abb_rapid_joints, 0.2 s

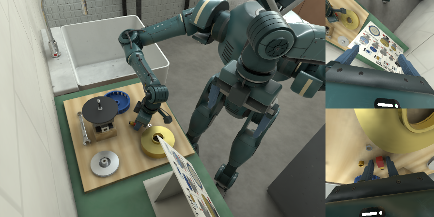R joints 64 42 -81 111 54 -102 129, 434 -217 35, 15 -31 -94, 89 45 -1, 34. L joints 139 22 -118 74 -46 98 -136, 470 134 413, 0 0 -100, 0 100 0, 110. Torso joints 432. Base. Camera 866 233 839, -52 -40 -75, -66 74 6
T_ROB_R: MoveAbsJ [64.2,42.0,-81.0,110.6,54.1,-102.2,129.3], vmax, fine, tool0;
T_ROB_R: g_MoveTo 33.7;
T_ROB_L: MoveAbsJ [139.4,22.1,-117.7,74.3,-45.7,98.1,-135.8], vmax, fine, tool0;
T_ROB_L: g_MoveTo 110.0;
Set_torso [432.3];
Set_base [0.0,0.0,0.0];

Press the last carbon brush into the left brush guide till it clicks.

T_ROB_R: MoveAbsJ [64.2,42.0,-81.0,110.7,54.1,-102.1,129.3], vmax, fine, tool0;
